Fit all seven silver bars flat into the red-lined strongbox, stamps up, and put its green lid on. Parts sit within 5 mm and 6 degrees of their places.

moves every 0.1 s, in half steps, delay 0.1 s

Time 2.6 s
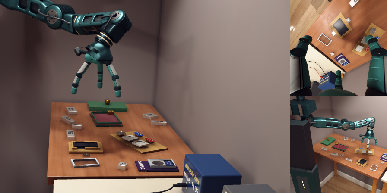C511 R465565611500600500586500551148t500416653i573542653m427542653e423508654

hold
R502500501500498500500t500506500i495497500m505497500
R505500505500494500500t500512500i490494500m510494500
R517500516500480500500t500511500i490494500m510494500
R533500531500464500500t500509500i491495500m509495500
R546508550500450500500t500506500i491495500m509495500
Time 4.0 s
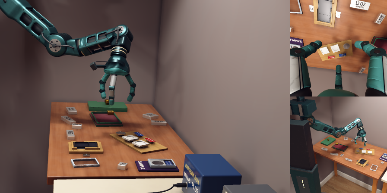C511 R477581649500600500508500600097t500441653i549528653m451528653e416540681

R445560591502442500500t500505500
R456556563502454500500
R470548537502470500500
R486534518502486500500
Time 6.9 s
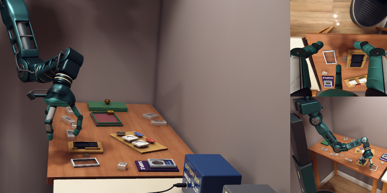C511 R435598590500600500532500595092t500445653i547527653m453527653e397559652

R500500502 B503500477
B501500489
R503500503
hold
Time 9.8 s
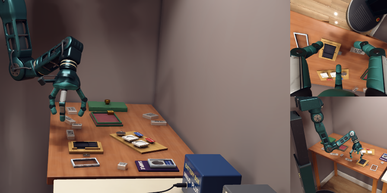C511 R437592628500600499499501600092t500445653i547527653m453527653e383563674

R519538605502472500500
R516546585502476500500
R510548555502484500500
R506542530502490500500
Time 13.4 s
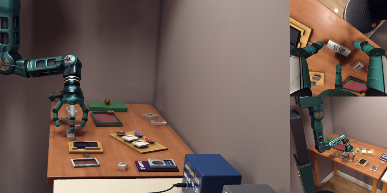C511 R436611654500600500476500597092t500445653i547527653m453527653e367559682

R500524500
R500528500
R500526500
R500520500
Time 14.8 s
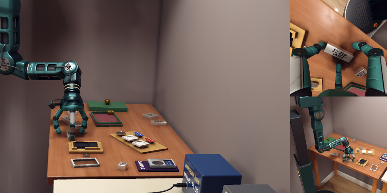C511 R436618654500600500476500597082t500451653i543525653m457525653e367559682

Rt500501500i495497500m505497500
Ri495497500m505497500
Ri495497500m505497500
Rt500500499i495497499m505497499
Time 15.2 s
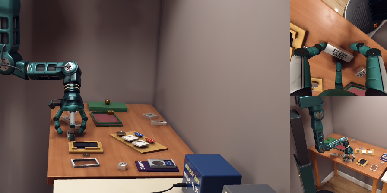C511 R437618654500600500476500597073t500453653i537522653m463522653e367559682

Ri495497499m505497499
Ri495497500m505497500
Ri496498500m504498500
Ri496498500m504498500
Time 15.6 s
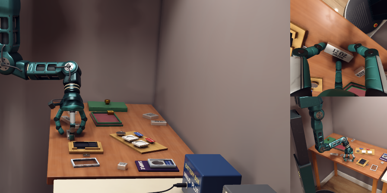C511 R436618654500600500476500597064t500452652i532518652m468518652e367559682

Ri496498500m504498500
Ri496498500m504498500
Ri496498500m504498500
Ri496498500m504498500
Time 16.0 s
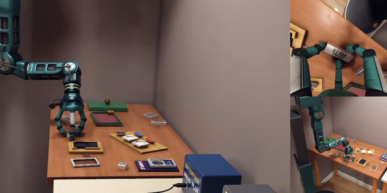C511 R436618654500600500476500597058t500452652i527516652m473516652e367559682

Ri496498500m504498500
Ri496498500m504498500
Ri496498500m504498500
Ri496498500m504498500
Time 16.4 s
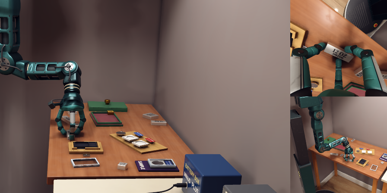C511 R436618654500600500476500597051t500452652i523513652m477513652e367559682

Ri499500500m504498500
Rm504498500
Rt500506499i493496497m506496497
Rt500519496i477487488m520488488
Rt500531491i465480476m532482476
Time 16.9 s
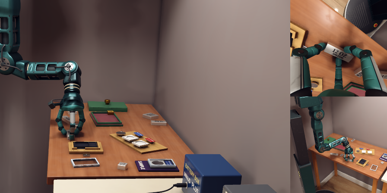C511 R436618654500600500476500597045t500453652i521512652m481511652e367559682

Rt500533489i463478471m535480472
Rt500528490m535480472
Rt500523492i463479471m536480472
Ri463479471m536480472
Ri463479471m536480472
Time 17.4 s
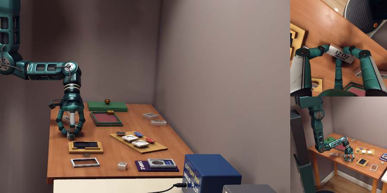C511 R436619654500600500476500597037t500463650i519511651m482510651e367559682

Ri463480471m536481472
R500494500i462480471m536481472
R500486500i462480471m537481472
R500472502i462481471m537482472
R502458510i462481471m537482472
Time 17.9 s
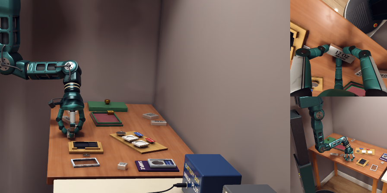C511 R437617654500600500476500597037t500463650i519511652m482510651e367559682

R505446528500498500500i462481471m537482472
R513444550i461481471m537483472
R520456579i461482471m538483472
R527470605502498500500i461482471m538483472
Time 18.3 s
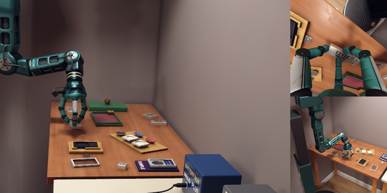C511 R438607661500600499476501597036t500463650i519511652m482510651e368559682

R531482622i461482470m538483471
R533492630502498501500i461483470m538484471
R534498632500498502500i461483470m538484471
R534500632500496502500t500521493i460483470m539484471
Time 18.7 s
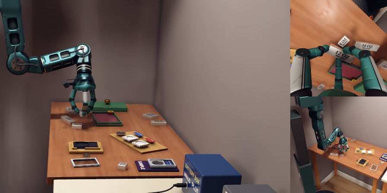C511 R444604686500600500474500597036t500463650i519511651m482510651e376558684

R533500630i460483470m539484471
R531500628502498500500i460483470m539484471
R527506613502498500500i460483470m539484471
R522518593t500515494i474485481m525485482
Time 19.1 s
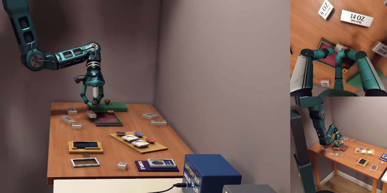C511 R451604713500600499472501596004t500481645i506503644m496502644e389555694

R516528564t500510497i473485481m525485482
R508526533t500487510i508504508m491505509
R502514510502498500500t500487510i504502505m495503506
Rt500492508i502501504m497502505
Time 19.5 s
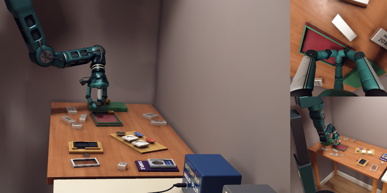C511 R454609725500600499472501596006t500482648i507504650m494504649e395552702

Rt500504502i499499502m501499502
R500500500i499500501m501499501
R500498500t500498500i511506500m489507500
R500496500t500490500i516509500m483510500
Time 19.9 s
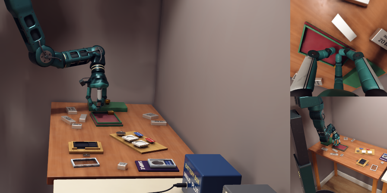C511 R454609725500600500471500596009t500481653i509505653m492505653e395552702

R500492500t500485500i520511500m480512500
R500490500t500483500i519511500m481511500
R500490500t500482500i518510500m482510500
R500494500t500482500i517510500m483510500
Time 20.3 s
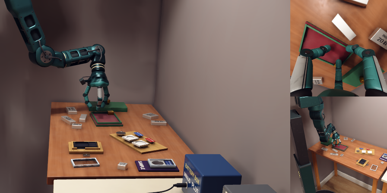C511 R454607725500600500471500596053t500464653i530517653m470517653e395552702

R500496500t500484500i515509500m485509500
hold
hold
hold
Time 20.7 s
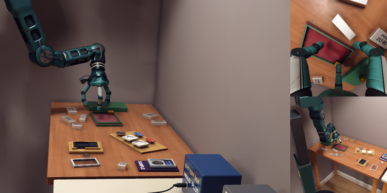C511 R454607725500600500471500596090t500446653i546527653m454527653e395552702

hold
hold
B504500500
B515500500
B529500500
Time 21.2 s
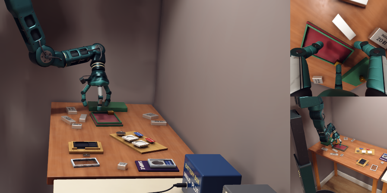C511 R454606725500600500471500596092t500446653i547527653m453527653e396552702

B543500500
B554500500
B561500500
B563500500
